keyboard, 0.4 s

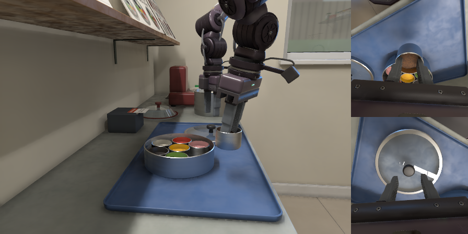R 123 182 822, 0 100 0, 39 0 -92, 46. L 119 156 524, -16 98 13, -61 1 -80, 29. Base. Camera 280, 0 24 97, 100 1 0

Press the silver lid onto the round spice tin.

R> f1 w1 L> a53 f5 w38 z4
